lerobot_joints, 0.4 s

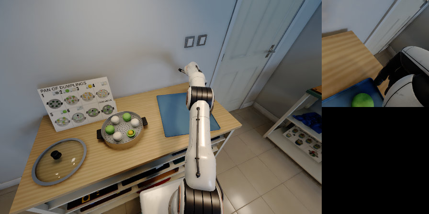R joints 24 61 46 -46 56 42, 806 -410 65, 0 1 -100, 43 -90 0, 47, tips 21 19 176, 21 114 178, 9 61 105, -14 57 94, -31 55 84. Torso joints 528. Base. Camera 21 131 748, 69 -20 -70, -29 -96 0
{"j1.pos": 24.1, "j2.pos": 60.6, "j3.pos": 46.0, "j4.pos": -46.2, "j5.pos": 56.1, "j6.pos": 41.7, "grip.pos": 35, "thumb_x.pos": 21.1, "thumb_y.pos": 18.8, "thumb_z.pos": 176.2, "index_x.pos": 21.4, "index_y.pos": 113.9, "index_z.pos": 178.2, "middle_x.pos": 8.9, "middle_y.pos": 61.4, "middle_z.pos": 104.9, "ring_x.pos": -13.8, "ring_y.pos": 57.4, "ring_z.pos": 94.1, "little_x.pos": -30.6, "little_y.pos": 55.4, "little_z.pos": 84.3, "t1.pos": 528.2, "forward.pos": 0.0, "left.pos": 0.0, "turn_left.pos": 0.0}

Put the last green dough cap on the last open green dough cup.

{"j1.pos": 24.1, "j2.pos": 61.9, "j3.pos": 47.6, "j4.pos": -46.9, "j5.pos": 53.1, "j6.pos": 44.8, "grip.pos": 28, "thumb_x.pos": 21.1, "thumb_y.pos": 24.8, "thumb_z.pos": 176.2, "index_x.pos": 21.4, "index_y.pos": 108.9, "index_z.pos": 178.2, "middle_x.pos": 8.9, "middle_y.pos": 61.4, "middle_z.pos": 104.5, "ring_x.pos": -13.8, "ring_y.pos": 57.5, "ring_z.pos": 94.3, "little_x.pos": -30.1, "little_y.pos": 55.4, "little_z.pos": 84.2, "t1.pos": 528.2, "forward.pos": 0.2, "left.pos": -0.2, "turn_left.pos": 0.0}
